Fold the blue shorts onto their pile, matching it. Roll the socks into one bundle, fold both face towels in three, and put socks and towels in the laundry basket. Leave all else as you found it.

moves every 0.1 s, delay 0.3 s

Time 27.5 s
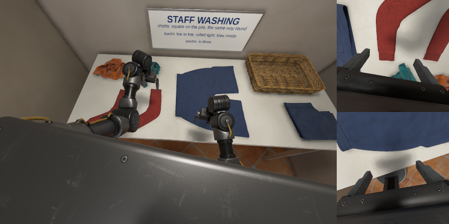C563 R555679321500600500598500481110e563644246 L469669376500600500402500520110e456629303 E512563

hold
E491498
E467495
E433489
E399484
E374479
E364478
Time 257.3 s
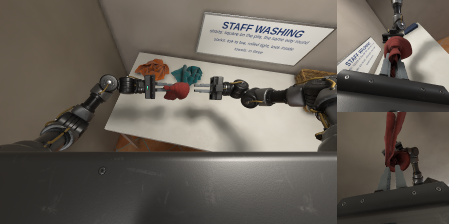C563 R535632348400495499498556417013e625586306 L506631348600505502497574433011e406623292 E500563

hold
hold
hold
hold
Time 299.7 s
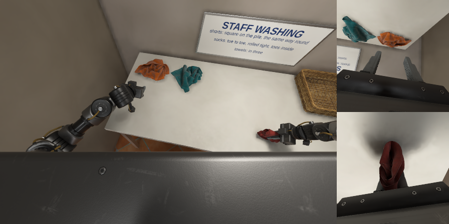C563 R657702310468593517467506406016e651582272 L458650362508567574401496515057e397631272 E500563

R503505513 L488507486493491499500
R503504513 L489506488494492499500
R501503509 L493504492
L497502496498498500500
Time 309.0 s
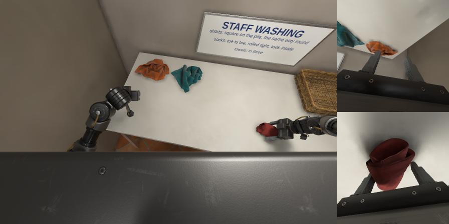C563 R660702317467593516467505406085e648585276 L452654354499577564400500499060e412640260 E500563

R508472495
R508473495500500500500
R507476496500500500503
R506479497
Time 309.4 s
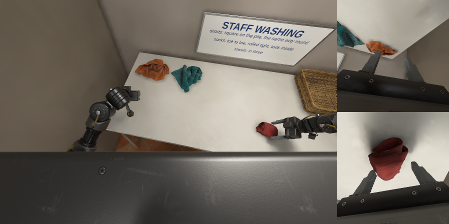C563 R663692315467593517467505406088e653575273 L452654354499577564400500499060e412640260 E500563

R504485497
hold
R501498500
hold
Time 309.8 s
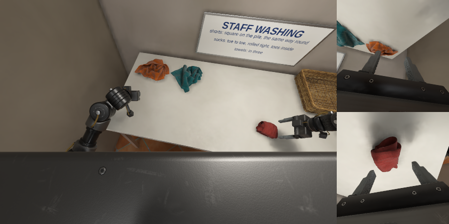C563 R665683314468593517467505406091e655569269 L452654354499577564400500499060e412640260 E500563

R500500500
hold
hold
hold
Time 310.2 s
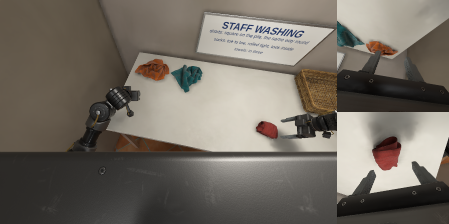C563 R666682313467593516467505406091e655568269 L452654354499577564400500499060e412640260 E500563

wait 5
R492494506499503500497 L499501500500503502500
R483488513498507500500 L499501500500506504500
R476484518498509500500 L499502500500508506500
R473484518498510500496 L499502500500508507500
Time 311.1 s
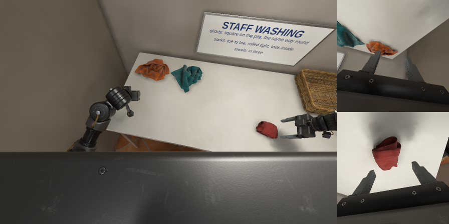C563 R666682313467593516467505406091e656568269 L452654354499577564400500499060e412640260 E500563

R471485518498510500500 L499502499499508507500
R469485519498511501500 L499502499499509507497
R467486519498512501500 L499502499499510507500
R464487518498513501497 L499502499500510508500
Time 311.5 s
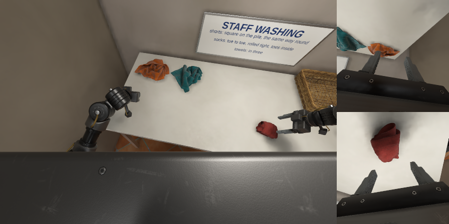C563 R657677320470594518456503410084e657563268 L451655354499577564401491509060e412640260 E500563

R460487518498514502500 L499502499500510509500
R458487518498515503500 L498502500500511509500
R455489518498515503500 L498503500499512509500
R453490517499516503496 L499504499499512509500
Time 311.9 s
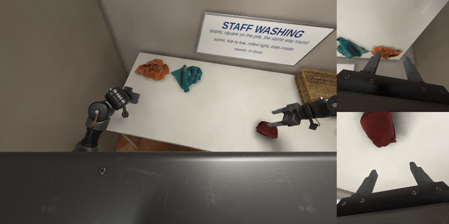C563 R643671327472594520441500419081e657561268 L451656354500577563404482522057e413641260 E500563

R451492516499517504500 L499503499499512510500
R450492514499518505500 L498503499499512510500
R446493513499518506500 L498503499499512510500
R443494512499520507496 L497504499499513510500
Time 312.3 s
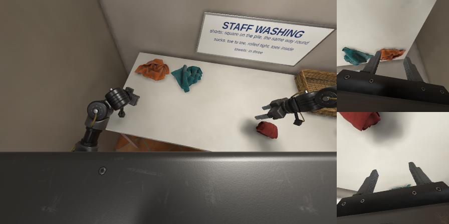C563 R626667333473593524426496433077e656561271 L451657354500578563412470537057e415641260 E500563

R442496510498520508500 L497504499500514510500
R441497509498521508500 L498504498500514510500
R441498507498521509500 L498503499500514511500
R440498505498522510497e483513527 L498503499499514511500
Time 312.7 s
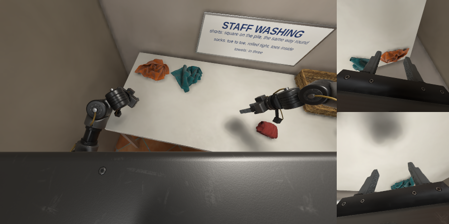C563 R605665338473592529412488454073e653564278 L450658353500579562424460551057e416641260 E500563

R439499503498523511500e480514529 L498504499499514511500e500499506
R440499502498524511500e477516530 L498504498499514510497e496497506
R440500499497524512500e475519529 L497504499499514511500e491496507
R440499498497524513496 L496505499499514511500e493496505
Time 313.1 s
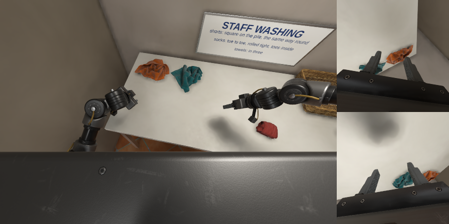C563 R583664341471589535405476481070e646569289 L449659353500579561442450564057e415641261 E500563

R442499496497524513500 L496505498499514511500e491497505
R444500495496525513500 L498504498499514510500e490496506
R447500493496525514500 L498504498499514510500e488495506
R448500492495525515497 L497504498499514510500e487495508
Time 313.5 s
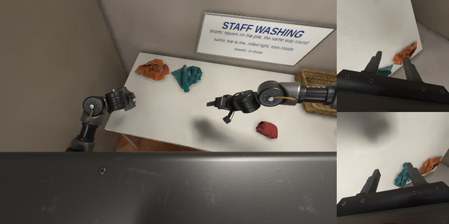C563 R560664340469586541409461512066e636576299 L448661352500580560463444574054e411639263 E500563

R451501491495524515500 L497505498499514510500e486494507
R453501490494524515500 L497505498499514510500e486494507
R456502489494524515500 L497505498499514510500e485493506
R459501489494524515496 L496504498500513510500e485492506
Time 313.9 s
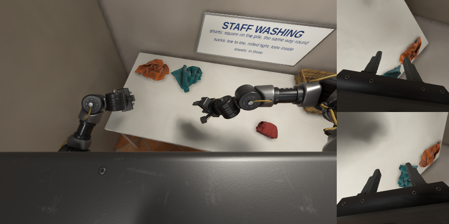C563 R539664338468583546426447543063e623586308 L447663351501580559485441580054e406637266 E500563

R463502488494524515500 L497504498500513510500e485492506
R465502489494524515500 L498504498500512509500e486491505
R469503488493523514500 L498504498499512508500e488491506
R471502488493522514496 L497504497499512508497
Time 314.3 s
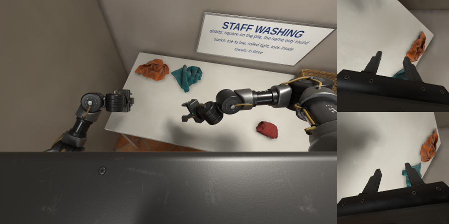C563 R523664333467580550455440566059e609595312 L446664351500581559508441581054e400634268 E500563

R474503488493521514500 L497503498499511508500
R477503488493520513500 L498503498499511508500
R480503489493519512500 L498503498499510508500
R481503489493519512497 L497503498500510507500
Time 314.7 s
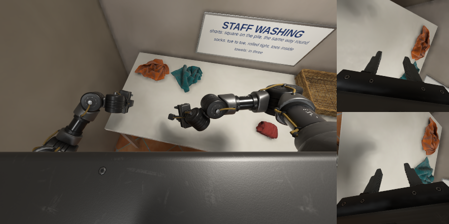C563 R511665329468579553490442581055e598606310 L445666350500582558527444578051e396630270 E500563

R483503489494518511500 L498503498500509506500
R485504489494517511500 L497503498500509506500
R487503490494516510500 L498503498499509506500
R490503492494515509500 L498503498499508506500
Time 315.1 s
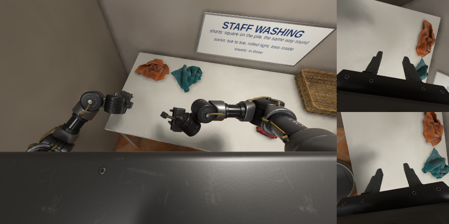C563 R503667325469579553520450585052e591618303 L444667349500582557543448574051e392628272 E500563

R493502494496510506500
R497500497499504503497
R500500499500500500497
R500500500500499500497
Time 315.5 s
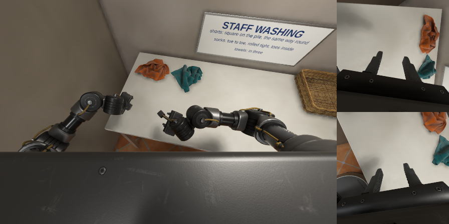C563 R498668321470579553543462581052e587625296 L443668349500583556555453569051e390626273 E500563

R500500500
R500499501501500500500
L500500500
hold
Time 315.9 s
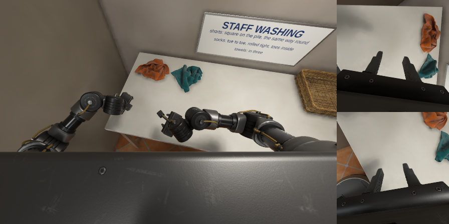C563 R497668320470579553545462581049e588624297 L443668349500583556555453569051e390626273 E500563

hold
hold
B503500498
B512500490
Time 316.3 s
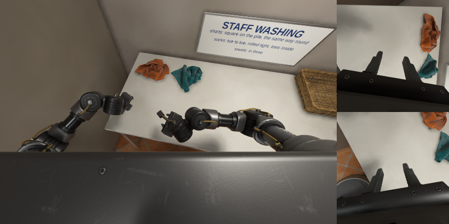C563 R497668321470579554545462581049e587623298 L443669349500583556555453569051e390626273 E500563

B525500480
R501501503 B539499469
L502503506 B550498460
R502502505 B558498453
